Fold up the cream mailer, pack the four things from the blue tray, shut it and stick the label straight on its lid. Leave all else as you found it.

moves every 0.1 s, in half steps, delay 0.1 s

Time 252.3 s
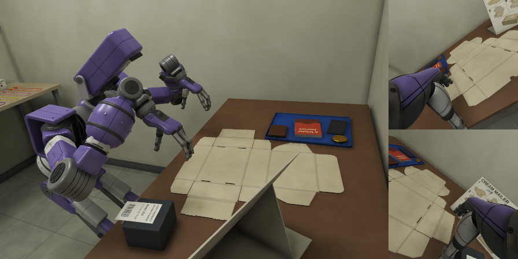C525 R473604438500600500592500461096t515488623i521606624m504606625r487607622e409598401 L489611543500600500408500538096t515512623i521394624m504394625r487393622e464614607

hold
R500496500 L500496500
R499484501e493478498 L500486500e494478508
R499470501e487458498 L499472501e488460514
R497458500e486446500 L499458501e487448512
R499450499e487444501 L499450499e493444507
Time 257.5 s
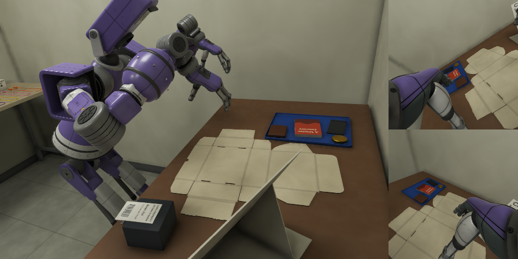C525 R503576468489586551596523482096t515488623i521606624m504606625r487607622e435566403 L515574552500600500405500531096t515512623i521394624m504394625r487393622e480573616

R471484591591510531500e477546494
R472464583600514540500e476548495
R476446570608520552500e472554497
R488428545613524563500e468552498
R504422516619526574500e465552498
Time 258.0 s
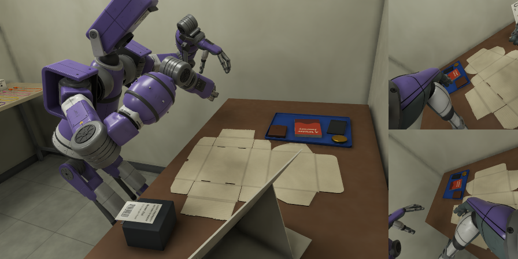C525 R497567490481521596583556505096t515488623i521606624m504606625r487607622e430576402 L515574552500600500405500531096t515512623i521394624m504394625r487393622e480573616

R523428481620528584500e460552499
R543446447620530593500e458552502
R561474419620530601500e455548502
R573516397624530608500e450548503
R573562383624532614500
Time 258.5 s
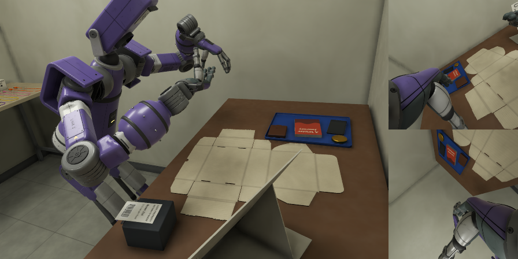C525 R506547482532427560536568564096t515488623i521606624m504606625r487607622e420588402 L515574552500600500405500531096t515512623i521394624m504394625r487393622e480573616

R565610380622534615500
R545648388617534613500
R520670400611538610500
R493670415600542601500e456524506
R473654429589544592500e464524509
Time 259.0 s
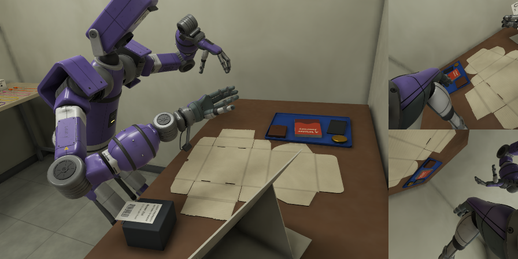C525 R523579449595483475525499597096t515488623i521606624m504606625r487607622e406597403 L515574552500600500405500531096t515512623i521394624m504394625r487393622e480573616

R457622444575540583500e474518508
R448588458561536572500e483510505
R443564472551530565500e489510505
R437548483544524560500e493508504
R431538497539516557500e493508504
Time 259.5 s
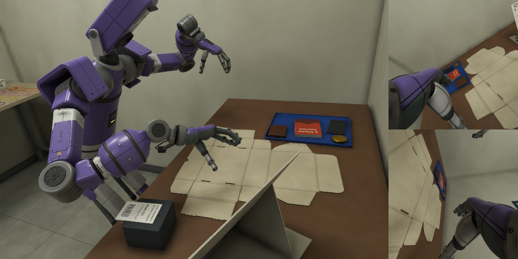C525 R509614434559573465570476567096t515488623i521606624m504606625r487607622e399602405 L515574552500600500405500531096t515512623i521394624m504394625r487393622e480573616

R429528507534510553500e494506503
R428520514530506549500e496506504
R429512516525502543500e494506503
R433506514522500537500e494506503
R442502512518498533500e497504503
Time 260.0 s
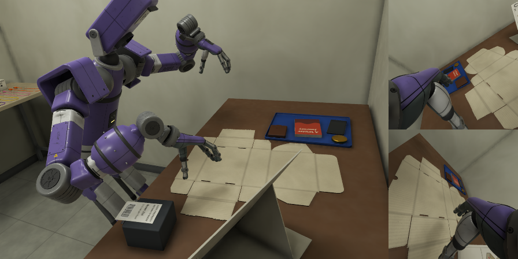C525 R490621437522596484581491558096t515488623i521606624m504606625r487607622e397603405 L515574552500600500405500531096t515512623i521394624m504394625r487393622e480573616

R450498512515498527500e500502503
R460496511511498520500e500502503
R470498507507496516500e501502501
R482498504504498510500e501500501
R491498503503500506500
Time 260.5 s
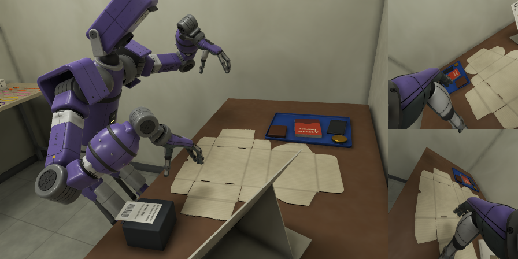C525 R476621440500600497581502559096t515488623i521606624m504606625r487607622e396604406 L515574552500600500405500531096t515512623i521394624m504394625r487393622e480573616

hold
hold
hold
Lm500501500
Li498500500m500515500r500508501
Li496500500m500547485r500538496
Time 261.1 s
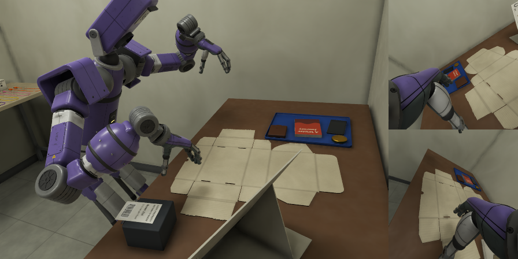C525 R475620441497600498580503559096t515488623i521606624m504606625r487607622e396604406 L515574552500600500405500531096t515512623i521394624m504395625r487393622e480573616

Li495500500m501554465r502563471
Lm502540454r502552450
Li498500500m502516466r503525455
Lr501504474
Lm501501495
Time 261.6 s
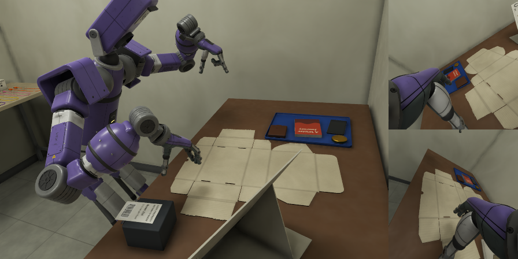C525 R475620441497600498580503559096t515488623i521606624m504606625r487607622e396604406 L515574552500600500405500531072t515512623i516395624m506456577r490460573e480573616

Lr500499496
Rm500499500
Ri498500500m500485500r500492501 Lr500500499
Ri496500500m500453485r500462496
Ri495500500m501445465r502438471
Rm502460454r502448450
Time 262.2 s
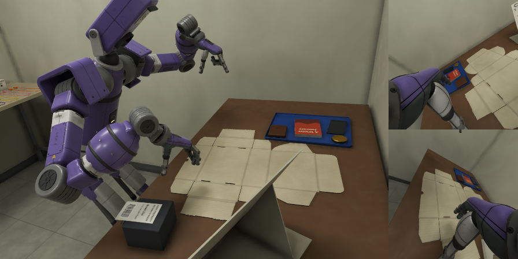C525 R475620441497600498580503559092t515488623i519606624m504584623r487592623e396604406 L515574552500600500405500531072t515512623i515394624m507456575r490460566e480573616

Ri498500500m502484466r503474455
Rr501496474
Rm501499495r500500491
Rr500501496
R500508500t500505501i500495501m500500499 L499524496500510500500t500495501i500505501e480498519
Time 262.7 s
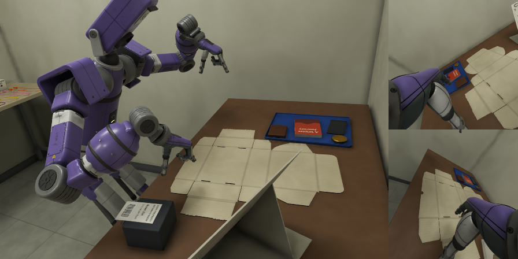C525 R475620441497600498580503559072t515488623i515605624m506544575r490540568e396604406 L515574552500600500405500531072t515512623i515394624m507456575r490460566e480573616

R500520500t500511502i500489502 L493564487501526501500t500489502i500511502e451498547
R500528500t500512501i500488501 L489594483501538501500t500488501i500512501e440506550
R500530500t500511499i500487495 L489602480500544500500t500489499i500513495e444518537
R500534500500498500500t500510494i500489490 L489606477500546500500t500490494i500511490
R500532500t500511487i501488483 L488604479500544500500t500489487i501512483
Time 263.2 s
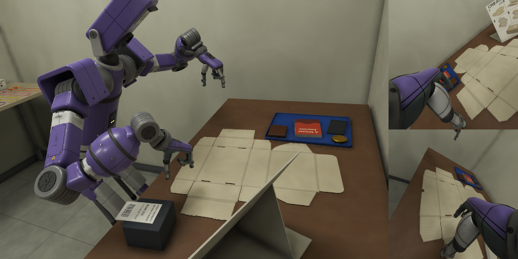C525 R475626441497600498580503559051t515501624i515590624m506544574r490540566e394606407 L513591548499600501415499553051t515499624i515410624m507456575r490460566e470575625

R499532499t501511484i501490487 L488606479500544500500t501489484i501510487
R499530499t501509488i501491493 L489604480499544501500t501491488i501509493
R500532500t500505494i500497499 L489604480500544503500t500495494i500503499
R501532499t500503498i500498500 L489604480501542501500t500497498i500503500
R501532499 L489606477500542500500i500501500
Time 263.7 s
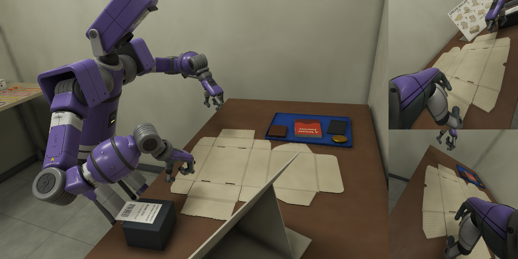C525 R475634441497600498580503560026t517517607i517574608m506544574r490540566e391608409 L510619543499600502443497582027t516483607i517426608m507456575r490460566e463581627

R500530500t500503499i500496499m500500499r500500499 L488606479500544500500t500496499i500503499m500500498r500500499
R500524500t500502500i500499500m500499500r500500499 L490582484500534500500t500498500i500501500m500500499r500500501
Ri500498500 L496540493500518500500t500499500i500502500r500499500
R500502500t500501500i500501500r500500501 L500508497t500499500i500499500r500500501
Ri500501500
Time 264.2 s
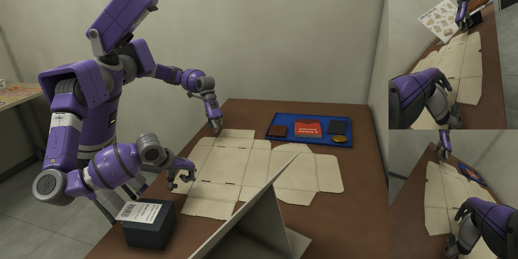C525 R475641440497600498580503560022t516520607i517571608m506543574r490540565e389610411 L508641539499600503472497596022t516480606i517429608m507456574r490459566e463593622

Rm500501500 L500500500
Li503505502
Li503509497
Li503509496
Li502509496
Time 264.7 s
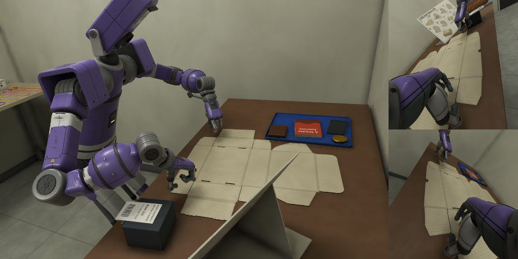C525 R475641441497600498580503560022t516521606i517572608m506544574r490540566e389610411 L508641538499600503472497596019t516478606i519433608m507456574r490460566e463593622

Li502508495
Li501508495
Li500507494
Li500507494
Li500506494
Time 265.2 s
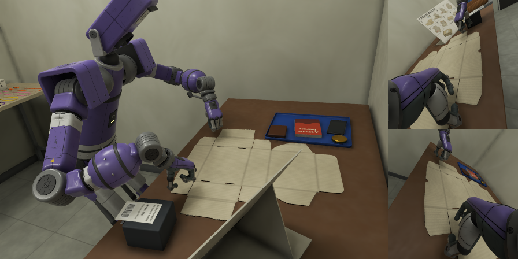C525 R475640441497600498580503560022t516521606i517572608m506544574r490540566e389610411 L508641538499600503472497596013t516478606i521446599m507456574r490460566e463593622

Li499506494
Li499505493
Li499505493
Li499504493
Ri503495502 Li500504493
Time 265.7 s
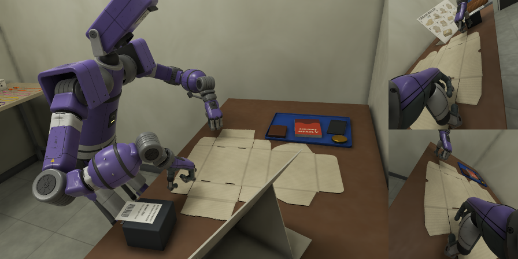C525 R475640440497600498580503560022t516521606i517572608m506544574r490540566e389610411 L508641538499600503472497596008t516479606i521455588m507456574r490460566e463593622

Ri503491497 Li500503493
Ri503491496 Li500503493
Ri502491496 Li500502493
Ri502492495 Li500502493
Ri501492495 Li500502493
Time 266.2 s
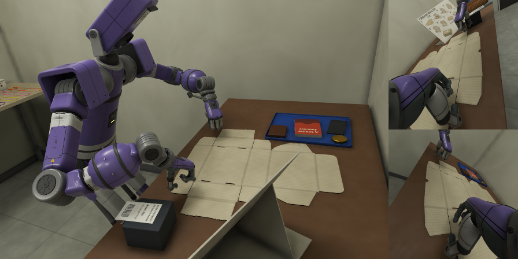C525 R475640440497600498580503560017t516521606i521562604m506544574r490540566e389610411 L508641538499600503472497596005t516478606i520461577m507456574r490460566e463593622

Ri500493494 Li500501493
Ri500493494 Li500500495
Ri500494494 Li500499496
Ri499494494 Li500498497
Ri499495493 Li500498498
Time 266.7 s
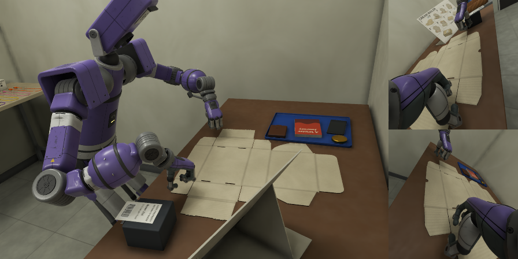C525 R475640440497600498580503560011t516521606i522550595m506544574r490540566e389610411 L508641538499600503472497596005t516478606i520462567m507456574r490460566e463593622

Ri499495493 Li500498498
Ri499496493 Li500498498
R500518503i500496493 L499518499
R500552508i500496493 L497550497
R501558510i500497493 L496558496501498499500
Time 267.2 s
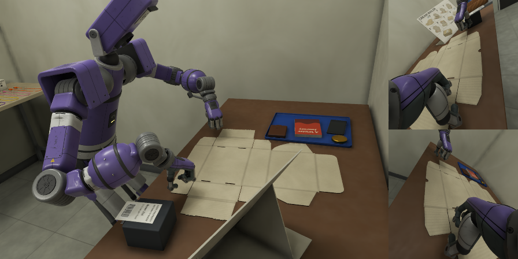C525 R475642441497600498580503560007t516521606i520542584m506544574r490540566e389610411 L508642538499600503472497596006t516478606i520458563m507456574r490460566e462593622

R500532506i500497493 L497532497
R500506500i500498493 L500506500500500500500
Ri500498493
Ri499499493
Ri500500495
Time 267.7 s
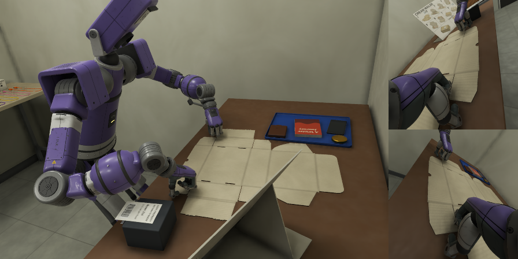C525 R475649442497600498580503560005t516521606i520538572m506544574r490540566e388613413 L507649538499600503471496596007t516479606i520458563m507456574r490460567e461597621

R500502500i500501496 L500502500
R500506500i500502497 L500506500
R500510500i500502498 L500510500
R500510500i500502498 L500510500
R500510500i501502498 L501508499
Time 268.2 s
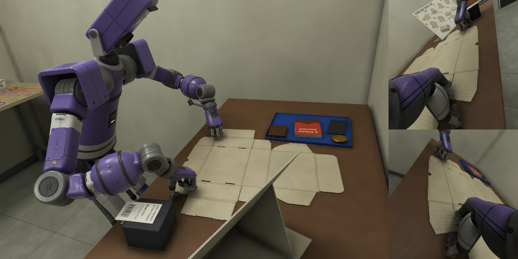C525 R475651442497600498580503560006t516521606i520540565m506544574r490540566e388613414 L507651538499600504471496596007t516479606i520458563m507456574r490460567e461597620

R500510500 L500508497
R500500500 L500500500
Ri500501500
hold
hold
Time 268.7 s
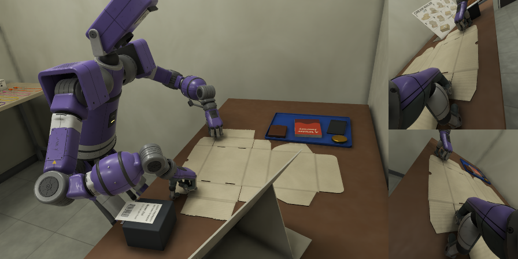C525 R475651442497600498580504560007t516521606i521542563m506544574r490540566e388613414 L507651538499600504471496596007t516479606i520458563m507456574r490460567e461597620

hold
R500500500
L499500499
R501500501 L497500497
R503500506 L496500493
R505500514 L496500484
R507496519 L495496480
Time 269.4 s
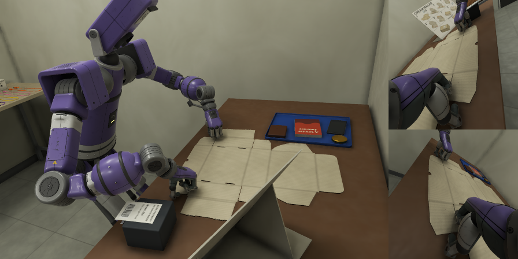C525 R476651443497600498580503560007t516521606i521542564m506544574r490540566e388613414 L507651537499600504471496596007t516479606i520458563m507456574r490460567e461598620

R505480514 L495480486
R503462511500502500500 L495462489
R504452516 L495452486
R507454521 L493454479t503498499
R509454530 L491454470
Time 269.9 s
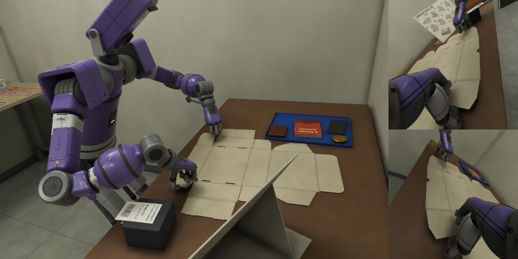C525 R477643446497600497580504559009t513519607i521542564m506544574r490540566e391613413 L506643534499600504471496596009t514481608i520458563m507456574r490460567e463598619

R512458538 L487458463
R515462544 L485462456
R516472548 L484472452
R519482554 L483482445
R520492561 L480494439
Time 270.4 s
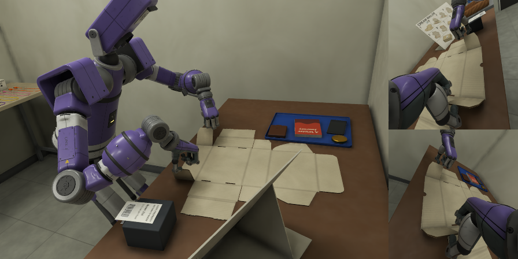C525 R480632455497600497580504559007t514521606i521542564m506544574r490540566e401613414 L502632524499600504471496596007t515479606i520458563m507456574r490460567e469600613

R521508565 L479508435
R523526564 L480526436
R520546558 L481544443
R518556547 L485556453
R515550544 L485552456
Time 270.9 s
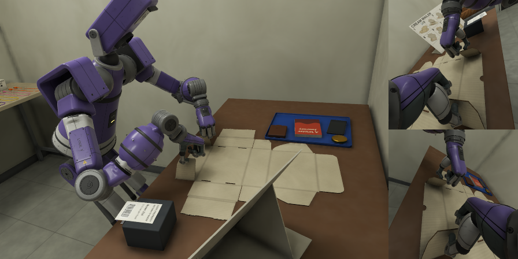C525 R485637471496600497580505559006t516521606i521542564m506544574r490540567e411619422 L497637508498600504471496596006t517478606i520458563m507456574r490460567e474609599

R511544537 L487544463
R507538527 L492536474
R505530517 L495530483
hold
R497494494 L503496506
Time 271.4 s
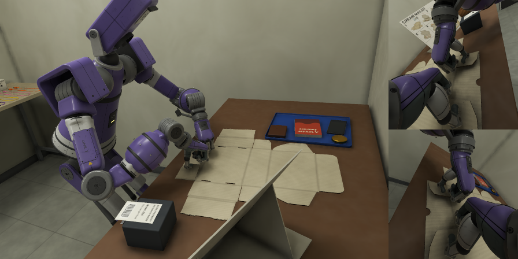C525 R488647478496600498580504559007t516521606i521542564m506544574r490540567e411624429 L495647501499600504471496596007t516479606i520458563m507456574r490460567e471615592

R489464469 L511464531
R481438446 L519438554
R480424436e494468456 L520424564
R487428435 L527426560
R511442434 L549442548
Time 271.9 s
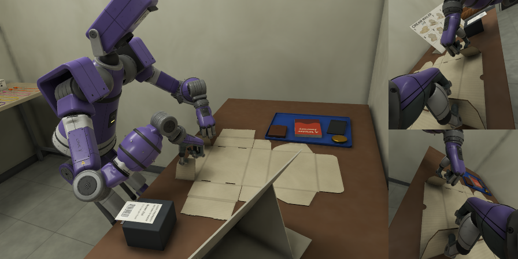C525 R484634467497600498580503559007t516521606i521542564m506544574r490540567e410619422 L499634512499600503471497596007t517479606i520458563m507456574r490460566e473609600

R538460433 L570462532
R562478432 L592478517
R578488428 L606488509
R585492429 L609492506
R582500432 L606500506
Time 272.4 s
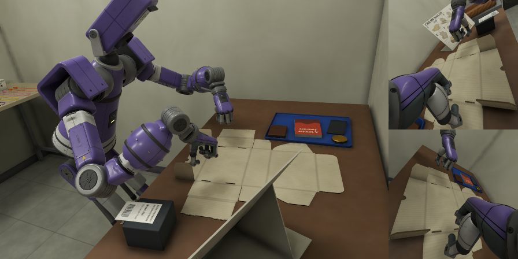C525 R497626449497600498580504559007t516521606i521542564m506544574r490540567e417611416 L520626518498600503471496596007t517479606i520458563m507456574r490460567e479601601

R579520435 L603520506
R575542439 L596542505
R572554442499500499500 L592554503
R572558442 L592558503
R573560441 L595560503
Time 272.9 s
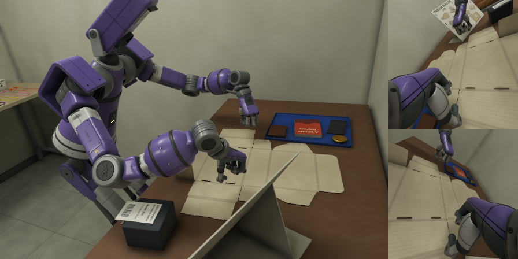C525 R518634433496600499580504560007t516521606i521542564m506544574r490540567e430606418 L546634520498600503472496596007t517479606i520458563m507456574r490460567e487599589

R563552447 L583552503
R536532471 L547532502
hold
hold
hold
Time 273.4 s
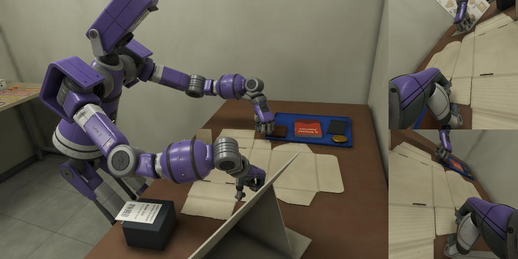C525 R528643424497600498580504560007t516521606i521542564m506544574r490540567e441601422 L560643520498600503471496596007t517479606i520458563m507456574r490460567e492597577

hold
hold
hold
R501502499 L500500500
R501502499
hold
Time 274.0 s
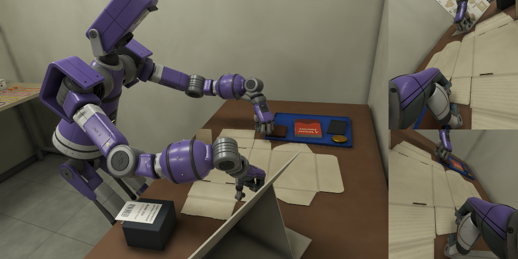C525 R528643424497600498580504559007t516521606i521542564m506544574r490540567e441601422 L560643521499600503471496596007t517479606i520458563m507456574r490460567e492598577

hold
R501530504 L501532499
R501556510 L501558496
R504548516 L497548489500500500500
R507512519 L495512483
R504482516 L493484484
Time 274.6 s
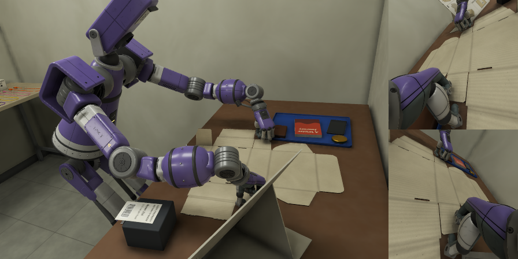C525 R529651426497600498580504560007t516521606i521542564m506544574r490540567e441604425 L560651519499600503471497596007t517479606i520458563m507456574r490460567e491600575

R504466513 L495466489
R505454514 L496454484
R507450521 L493452479
R509452530 L491452470
R512456536 L487454463
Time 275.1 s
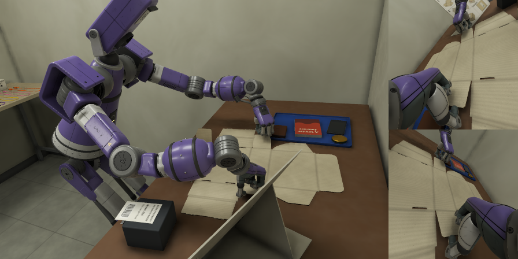C525 R530641429497600497580504560009t514519607i521542564m506544574r490540567e442602424 L559641516499600504471496596009t514481608i520458563m507456574r490460567e493597575

R515462544 L485462456
R516468548 L483470450
R519480554 L483480445
R520490558 L481490440
R523506564 L479506435
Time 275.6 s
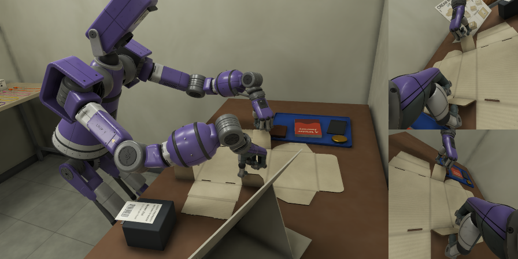C525 R533632439497600498580504560007t515521606i521542564m506544574r490540567e446600427 L555632506499600503471497596007t516479606i520458563m507456574r490460567e494596572

R523522564 L479522437
R520542561500500500500 L480542442
R517556550 L484558449e492518472
R516558543 L485560456e491518476
R513542540 L488542462
